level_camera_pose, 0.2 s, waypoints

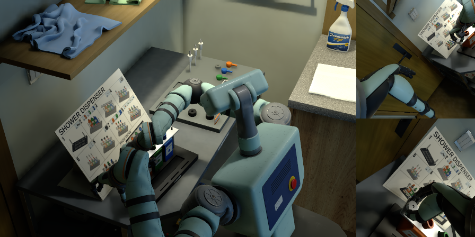R -188 1205 1297, 0 100 0, -81 0 58, 20, tips 13 23 104, 20 55 105, 6 57 105. L -199 1015 967, 0 100 0, 84 0 -55, 81, tips 13 10 103, 18 -89 104, 3 -90 105. Base. Camera 1329, -1 61 79, 100 2 0
R453801574500600500419500558020t500500500i500500500m500500500 L450754492500600500584500445081t500500500i500500500m500500500 B500500500

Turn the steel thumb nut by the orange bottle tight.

R453801574500600500428500569023t500499500i499501500m500502500
